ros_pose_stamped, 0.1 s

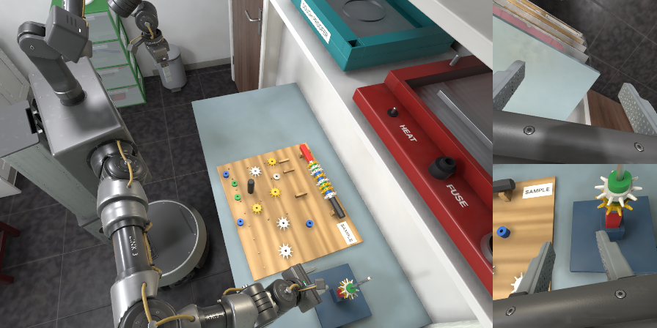R 417 -716 151, 76 -8 -64, -10 -99 0, 49. L 349 190 334, 0 0 -100, 0 100 0, 110. Base. Camera 144 -731 1017, 30 46 -83, 84 -54 1
right_pose: {position: {x: 0.4168, y: -0.7163, z: 0.1515}, orientation: {x: 0.905, y: -0.047, z: 0.421, w: 0.021}}
right_gripper: {position: 0.0493}
left_pose: {position: {x: 0.3487, y: 0.1898, z: 0.3340}, orientation: {x: 0.000, y: -1.000, z: 0.000, w: 0.000}}
left_gripper: {position: 0.1100}
base: {forward: 0.0000, left: 0.0000, turn_left: 0.000}

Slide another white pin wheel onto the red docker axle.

right_pose: {position: {x: 0.4151, y: -0.6675, z: 0.1182}, orientation: {x: 0.906, y: -0.036, z: 0.422, w: 0.016}}
left_pose: {position: {x: 0.3496, y: 0.1897, z: 0.3337}, orientation: {x: 0.000, y: -1.000, z: 0.000, w: 0.000}}
base: {forward: 0.0001, left: 0.0000, turn_left: -0.001}
